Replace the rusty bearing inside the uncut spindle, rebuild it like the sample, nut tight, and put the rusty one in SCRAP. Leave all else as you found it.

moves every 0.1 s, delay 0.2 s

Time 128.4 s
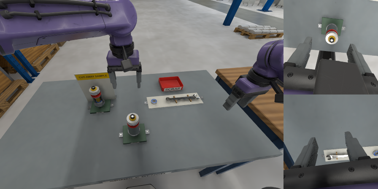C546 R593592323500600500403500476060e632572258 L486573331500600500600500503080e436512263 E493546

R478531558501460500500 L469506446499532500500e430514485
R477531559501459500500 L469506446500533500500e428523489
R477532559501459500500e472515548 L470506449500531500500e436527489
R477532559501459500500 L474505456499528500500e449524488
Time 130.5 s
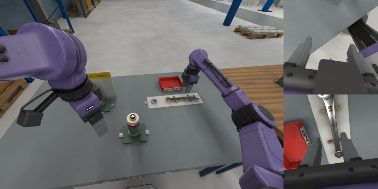C546 R570626382500600500511500401040e598587304 L465577294500600500573500432080e393524251 E493546

R503532495
R502529497
R501525498
R500521499
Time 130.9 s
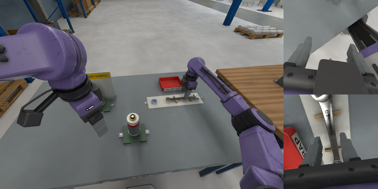C546 R571636381501600500511500401040e599592302 L465577294500600500573500432080e393524251 E493546

R500516500
hold
hold
hold
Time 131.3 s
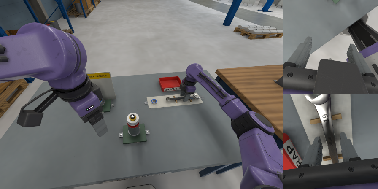C546 R572644380501600500511500401040e600594301 L465577294500600500573500432080e393524251 E493546

R500500500500500500460
hold
hold
hold
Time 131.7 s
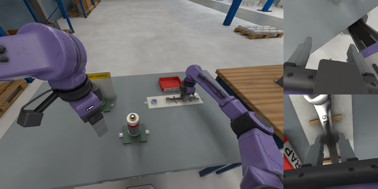C546 R572645380501600500512500401019e600595301 L465577294500600500573500432080e393524251 E493546

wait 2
R500494500
R500486500e500497501
R500472500e501492502
R499463499e501488503
R499462499e501486503
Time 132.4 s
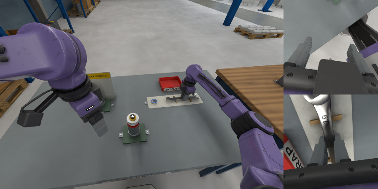C546 R572644380501600500511500401019e600594301 L465577294500600500573500432080e393524251 E493546

R500470499
R500483500
hold
hold
